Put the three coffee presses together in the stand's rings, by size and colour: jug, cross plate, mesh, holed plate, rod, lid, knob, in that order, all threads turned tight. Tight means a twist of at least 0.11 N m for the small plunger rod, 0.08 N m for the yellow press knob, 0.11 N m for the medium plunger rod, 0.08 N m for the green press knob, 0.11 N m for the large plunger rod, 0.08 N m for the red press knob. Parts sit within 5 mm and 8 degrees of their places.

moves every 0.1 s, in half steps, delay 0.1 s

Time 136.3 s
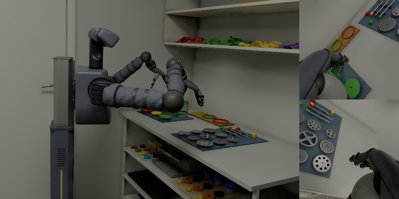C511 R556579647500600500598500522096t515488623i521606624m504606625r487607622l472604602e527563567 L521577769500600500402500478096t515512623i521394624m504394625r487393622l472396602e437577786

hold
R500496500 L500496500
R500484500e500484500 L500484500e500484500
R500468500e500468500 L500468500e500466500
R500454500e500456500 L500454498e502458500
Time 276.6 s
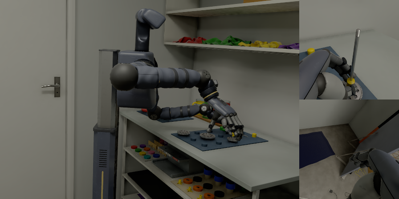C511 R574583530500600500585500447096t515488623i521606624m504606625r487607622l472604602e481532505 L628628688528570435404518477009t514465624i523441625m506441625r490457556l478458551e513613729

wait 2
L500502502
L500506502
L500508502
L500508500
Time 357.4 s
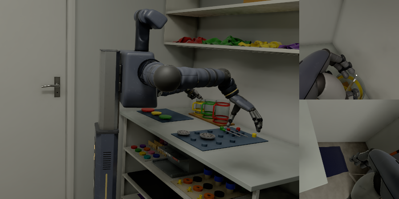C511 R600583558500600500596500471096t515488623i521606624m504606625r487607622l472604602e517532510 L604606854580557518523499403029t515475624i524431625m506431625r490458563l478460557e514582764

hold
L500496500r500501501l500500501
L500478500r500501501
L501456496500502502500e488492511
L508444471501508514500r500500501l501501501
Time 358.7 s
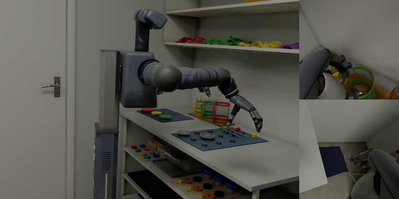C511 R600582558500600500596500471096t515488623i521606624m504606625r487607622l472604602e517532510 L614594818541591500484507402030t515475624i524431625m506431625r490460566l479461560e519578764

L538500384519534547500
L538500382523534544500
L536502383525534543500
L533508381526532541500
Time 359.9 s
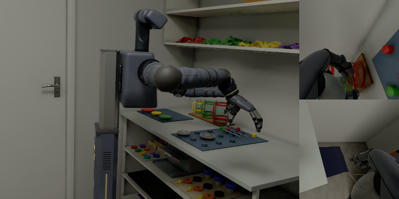C511 R600583558500600500596500471096t515488623i521606624m504606625r487607622l472604602e517532510 L634611747472579555418510444030t515475624i524431625m506431625r490460566l479461560e550575731

L510530463512510507500
L504514483507506504500
hold
L500500500
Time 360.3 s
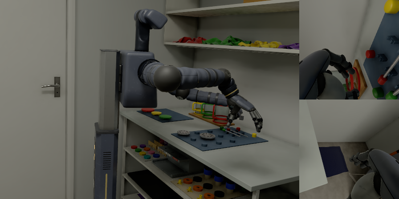C511 R600583558500600500596500471096t515488623i521606624m504606625r487607622l472604602e517532510 L636617738472570566412509453030t515475624i524431625m506431625r490460566l479461560e553577722

hold
L500500500
L498504500t500498500i500503500m501503500
L496520501498500499500t501493499i499503500m500504499r500500499l500500499
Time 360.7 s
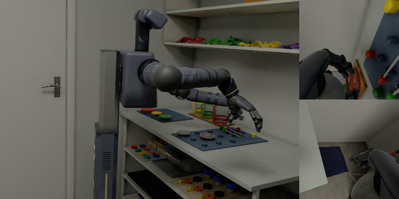C511 R600583558500600500596500471096t515488623i521606624m504606625r487607622l472604602e517532510 L636617738472570566412509453029t515475624i524431625m506431625r490460566l479461560e553577722

L496536499t500498500i500502500m500502500r500501500l500499500
L496548499t501492498i499504499m500504498r500500499l500500499
L500552498t502482495i499510498m500509497r500500497l500500498
L500552500t500499500i500501500m500501500r500499500l500501500
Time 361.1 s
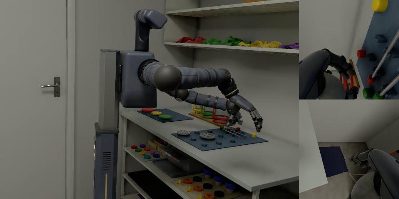C511 R600582558500600500596500471096t515488623i521606624m504606625r487607622l472604602e517532510 L636626738472571565412509453019t516469623i523435625m506435624r490460566l479461559e552579721

L500548500t500495499i500503499m500503499r500499499l500500499
L500538500t498512503i501494501m500494502r500500502l500500502
L500526500t499509502
L500514500t499509503i500495502
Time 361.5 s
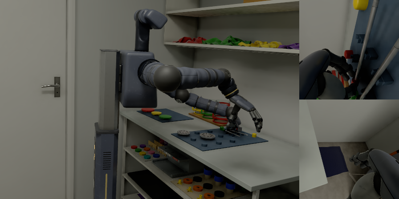C511 R600583558500600500596500471096t515488623i521606624m504606625r487607622l472604602e517532510 L636635738472571565412509453015t515467623i523437624m506437624r490460565l478461559e552581715

Lt500504501i500498501
hold
hold
Lt500495500i500506500m500504500
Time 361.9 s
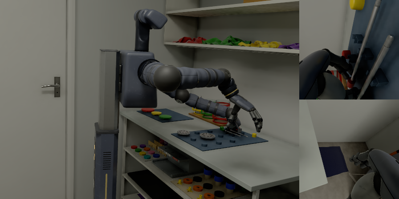C511 R600583558500600500596500471096t515488623i521606624m504606625r487607622l472604602e517532510 L636636738472571565412509453023t515472624i523434626m506434625r490460566l478461560e552581714

L498500500500498500500
Li500506499m500504500
L500500500t500496500i500505499m500504500
Lt500496500i500501500m500504500
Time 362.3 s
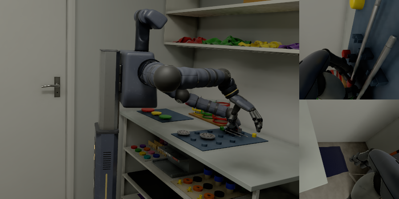C511 R600583558500600500596500471096t515488623i521606624m504606625r487607622l472604602e517532510 L636636738472571565413509452014t515467624i524439625m506438625r490460566l478461560e552581714

Lt500499500m501500500
Lt501493498i499504499m500502499r500500499l501500498
Lt502487495i499507497m500505497r500500497l501500497
L500500500t502484494i499509497m499508497
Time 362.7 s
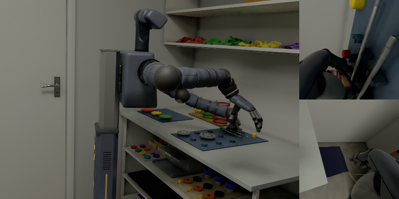C511 R600583558500600500596500471096t515488623i521606624m504606625r487607622l472604602e517532510 L636636738472571565413509452012t515466624i524440626m507438625r490460565l479461559e552580714

Lm499507497r500500497l501500497
Lt501485495i498509497m499508497r500500497
Ll501499497
Lr500500497
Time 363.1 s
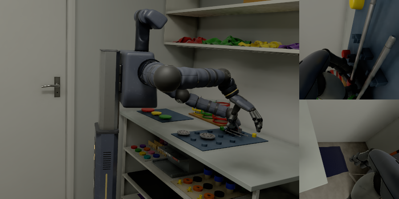C511 R600583558500600500596500471096t515488623i521606624m504606625r487607622l472604602e517532510 L636636738472571565413509452010t515465624i524441625m506439624r490460562l479461556e552581714

L500492500
L500472500r500499497l500500498
L493458496493502497500
L478462487480506492500e471518575
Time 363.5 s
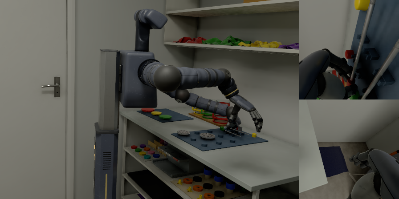C511 R600583558500600500596500471096t515488623i521606624m504606625r487607622l472604602e517532510 L636632738472571564413509452010t515465624i523441625m506440624r490460559l479460553e552580715

L463472482469506489500r499499498l500499499
L451480477459508485500
L444484470451510483500
L439486467446512482500t500485495r500499499l500499499
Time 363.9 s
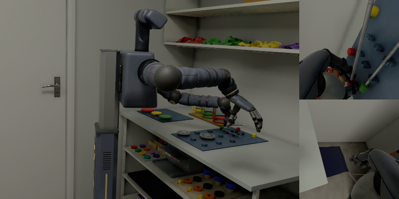C511 R600583558500600500596500471096t515488623i521606624m504606625r487607622l472604602e517532510 L628627732484588546410507456010t515465624i523441625m506440624r490459557l479459552e542586732

L438488465446512480500
L441490467444512482500e416530555
L441490467445512484500e415524549
L441490467445512484500e413522541
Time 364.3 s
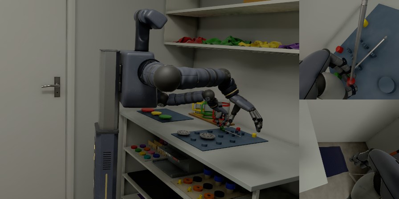C511 R600582558500600500596500471096t515488623i521606624m504606625r487607622l472604602e517532510 L616625723501600508407504463009t515465624i523442625m506440624r490458556l478458551e524594745

L441492467443512485500e410522536
L443494466443512487500e409516532
L443494466444512489500
L448494471448510490500
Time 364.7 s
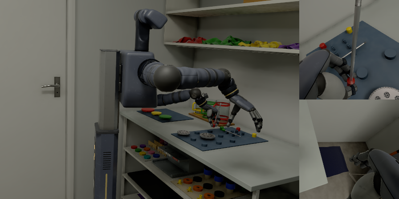C511 R600582558500600500596500471096t515488623i521606624m504606625r487607622l472604602e517532510 L603623714511594467404501470009t515465624i523442625m506440624r490458556l478458551e505599753

L455496476456510490500
L467496481467508491500
L478498485476504495500
L487500491485502497500
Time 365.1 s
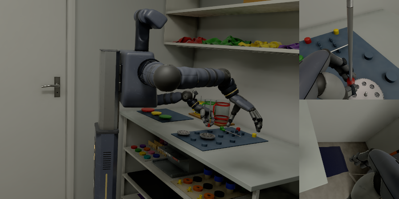C511 R600582558500600500596500471096t515488623i521606624m504606625r487607622l472604602e517532510 L595621708515579441403500477009t515465624i523442625m506440625r490458556l478458551e490599756

hold
hold
Li499506498r500499500
hold
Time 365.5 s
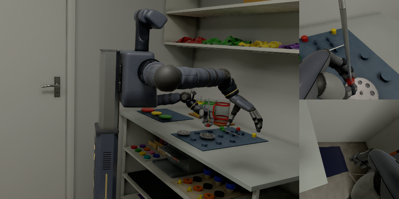C511 R600583558500600500596500471096t515488623i521606624m504606625r487607622l472604602e517532510 L594621707515576437403500477009t515465624i523442625m506440625r490458556l478458551e487600756

L499506486506500501500
L497514470515500501500
L497518462517500502500
L498518464517500502500
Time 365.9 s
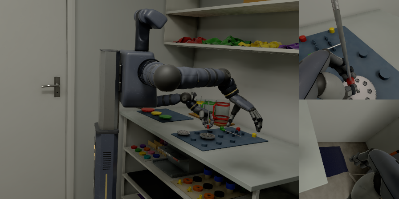C511 R600582558500600500596500471096t515488623i521606624m504606625r487607622l472604602e517532510 L594624703514581442403501477009t515464624i523442625m506440625r490457556l478458551e488601754

L498518476513500501500
L498520490
L498514499
hold
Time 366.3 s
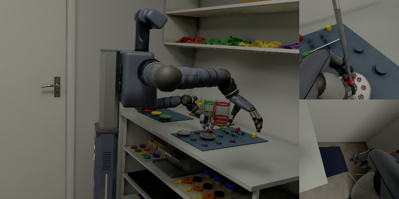C511 R600583558500600500596500471096t515488623i521606624m504606625r487607622l472604602e517532510 L593628699513585448403502477009t515464624i523442625m506440625r490457556l478458551e490604750

hold
hold
L500504500
L502506500
L501508498
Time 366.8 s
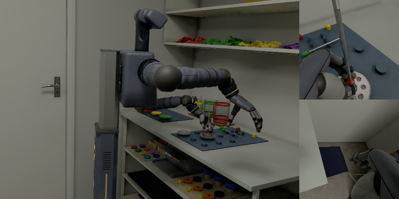C511 R600583558500600500596500471096t515488623i521606624m504606625r487607622l472604602e517532510 L593628699514585448403502477009t515464624i523442625m506440625r490457556l478458551e490604750

L500508498
L498510500
L500512500
L500510500
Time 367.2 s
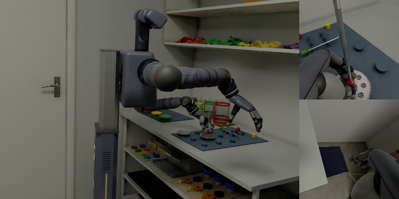C511 R600583558500600500596500471096t515488623i521606624m504606625r487607622l472604602e517532510 L593630698514585448403502477008t515464624i523442625m506440625r490457556l478458551e490605749

L500508500
hold
L500504500
hold
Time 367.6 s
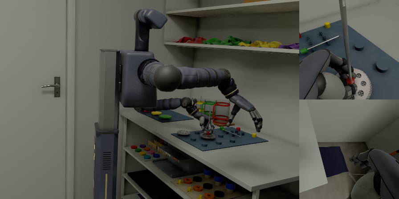C511 R600582558500600500596500471096t515488623i521606624m504606625r487607622l472604602e517532510 L593631698514585448403502477008t515464624i523442625m505440624r490457556l478458551e489605749

hold
L500500500
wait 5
L502502500500526500500
L504502501500550500500
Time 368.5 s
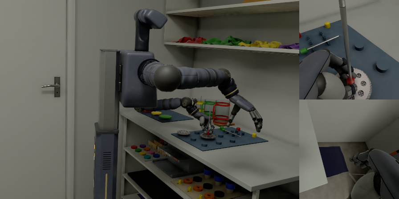C511 R600583558500600500596500471096t515488623i521606624m504606625r487607622l472604602e517532510 L593631698513585448403502477008t515464624i523442625m505440624r490457556l478458551e489605749

L505502505500556500500t499486495i499507498
L505502505500558500500
L507504503500558500500
L506502501500558500500
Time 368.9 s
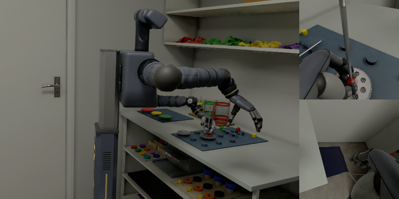C511 R600582558500600500596500471096t515488623i521606624m504606625r487607622l472604602e517532510 L593631698493585447401502517008t515464624i524442625m505440624r490457556l478458551e499596758

L504502499500558500500m501505499
L504502499498554500500
L504500499498534500500
L502496500500514500500
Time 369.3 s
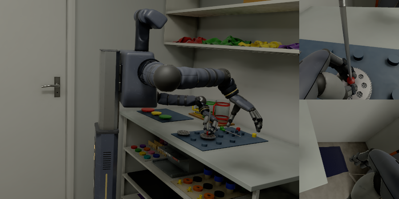C511 R600583558500600500596500471096t515488623i521606624m504606625r487607622l472604602e517532510 L594631699472585455417502555008t515464624i524442625m506440624r490457556l478458551e512593756

L498486500
L498476500
L500472500t500489496i499505498
L500474500t502489496
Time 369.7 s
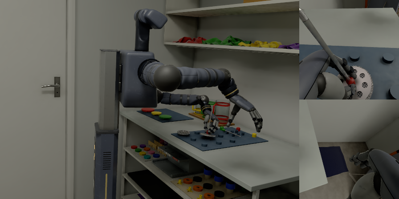C511 R600583558500600500596500471096t515488623i521606624m504606625r487607622l472604602e517532510 L594629699469585457420502560008t513464623i524443625m507439626r490457556l478458551e514592756

L500482500m499508496
Lt503487496
Lt503486496i498506498m499509496
hold
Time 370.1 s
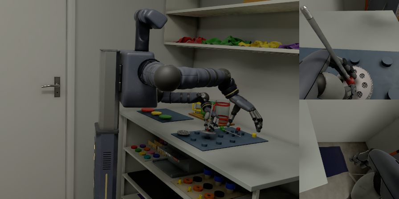C511 R600583558500600500596500471096t515488623i521606624m504606625r487607622l472604602e517532510 L594625699469585456420502560008t513464623i524443625m506439625r490457556l478458551e514591757

Lt502486495
L499498515502490500500
L499498531502478500500
L496498552504468499500
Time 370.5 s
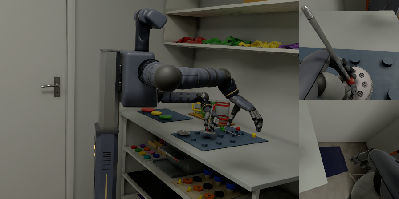C511 R600583558500600500596500471096t515488623i521606624m504606625r487607622l472604602e517532510 L594625700470585456419502558008t513464624i523443625m506439625r490457556l478458551e513591757

L492500563504458499500
L494498571506452499500
L495498573506452499500
L495498573506450499500
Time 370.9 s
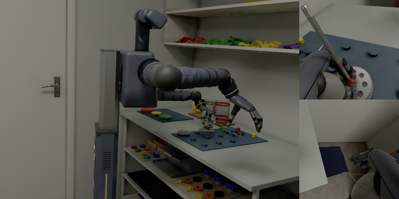C511 R600582558500600500596500471096t515488623i521606624m504606625r487607622l472604602e517532510 L593625713485586452405501532008t513464624i523443625m506439625r490457556l478458551e501588764

L492500572506450499500
L492500572506450501500
L495500573504450501500t503486495
L497500573504450501500
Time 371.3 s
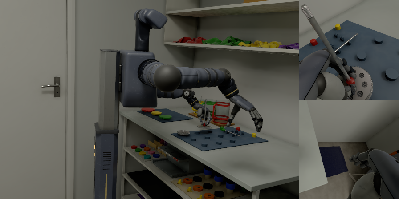C511 R600583558500600500596500471096t515488623i521606624m504606625r487607622l472604602e517532510 L592625729503589454400500494008t513464624i523443625m506439625r490457556l478458551e489584770

L494500571504450501500e467502500
L494500571505450503500
L496500571505450503500
L496500571505450503500
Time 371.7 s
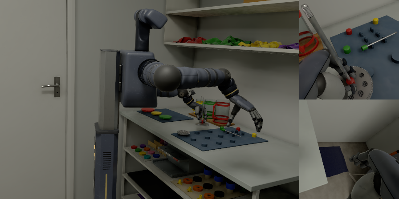C511 R600583558500600500596500471096t515488623i521606624m504606625r487607622l472604602e517532510 L591625745518590461409500458008t514464624i523443625m506439625r490457556l478458551e481583771

L496502569505450505500
L496502569505452505500
L497504566505452505500
L497516550505462503500
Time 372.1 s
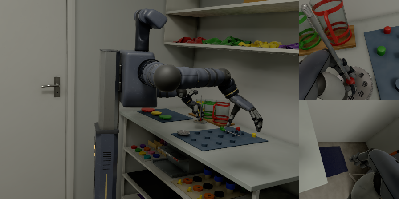C511 R600583558500600500596500471096t515488623i521606624m504606625r487607622l472604602e517532510 L591626761529592473431500428008t514464624i523443625m506440625r490457556l478458551e479587768

L499532531502478501500
L499536515500490502500
L499532504
L500526498
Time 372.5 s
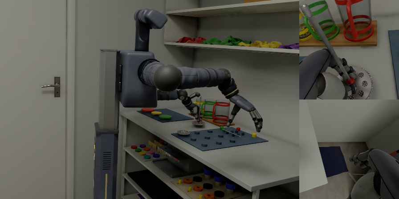C511 R600583558500600500596500471096t515488623i521606624m504606625r487607622l472604602e517532510 L590631769532593480446501416008t514464624i523443625m506440625r490457556l478458551e481591765

L500524498
L500516498
hold
hold
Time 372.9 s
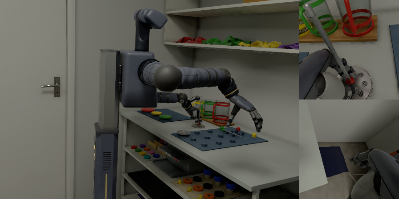C511 R600583558500600500596500471096t515488623i521606624m504606625r487607622l472604602e517532510 L590636769532593481446501416008t514464624i523443625m506440625r490457556l478458551e480593763

L500502500t501492498i499504499m500505498
Lt500499500i500501500m500501500
L500500500t500501500i500499500m500499500
L500498500500494500500t500502500i500497500m500497500
L500498500500470502500t500503500i500496500m500496500
L500498500499446502500t500506500i500493500m500494500r500501501l500501501e538540460
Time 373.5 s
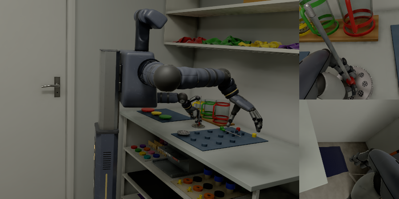C511 R600583558500600500596500471096t515488623i521606624m504606625r487607622l472604602e517532510 L590636769532593482450501413013t514466624i523440625m506437625r490457556l478458551e481593763

L501496498499434502500t500509500i500491500m500494500r500502504
L501496498500430502500i500493500l501502505
L501498496501428504500r500501507l501501504
L503500495501434504500t501502500l501502504
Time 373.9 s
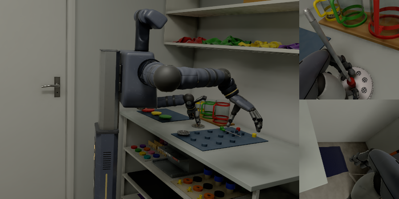C511 R600583558500600500596500471096t515488623i521606624m504606625r487607622l472604602e517532510 L590636769535594498497499400029t514475624i523431625m506431625r490459560l479460554e491602753

L503500497500460502500r500500504l500501504e546508469
Lr500500502l500500504
L498498500502496500500r500500502
hold
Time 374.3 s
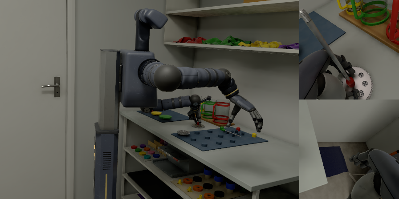C511 R600583558500600500596500471096t515488623i521606624m504606625r487607622l472604602e517532510 L591635769534594507522500402030t515476624i523431625m506431625r490459565l479461559e500605745

L500500500500500500500
Lt500497500i500504500m500504500
Lt500489500i500512500m500512500
hold
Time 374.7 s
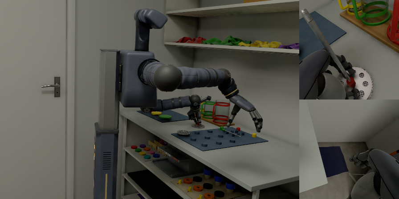C511 R600583558500600500596500471096t515488623i521606624m504606625r487607622l472604602e517532510 L591635769534594508522500403027t515474624i523433626m506433625r490459566l479461560e500605745

Lt500497499i500502499m500502499
Lt501491497i499503498m500503497r500500498l500500498
Lt502483494i499506497m500506496r500500497
Lt502483494l501500497
